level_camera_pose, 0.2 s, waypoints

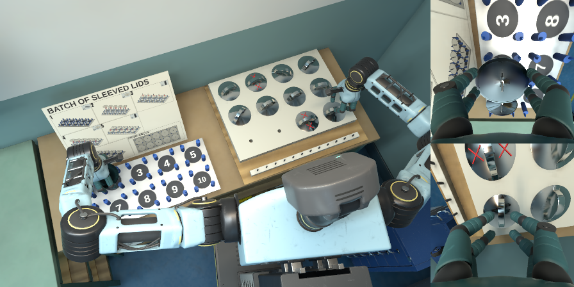R 467 1139 595, 0 100 0, -20 0 98, 25, tips 19 -20 131, 19 21 131, -19 21 132, -19 -20 131. L -379 1142 317, 0 100 0, 34 0 -94, 76, tips 19 46 131, 19 -47 131, -19 -47 131, -19 46 131. Base. Camera 2057, 0 93 36, 100 0 0
R617785399500600500480500598025t500500500i500500500m500500500r500500500 L405786329500600500534500406076t500500500i500500500m500500500r500500500 B500500500

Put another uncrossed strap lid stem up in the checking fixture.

R617787399500600500480500598024t500500499m500501499r500499500 L405789329501600500534500406061t500491501i500515500m500515500r500487501
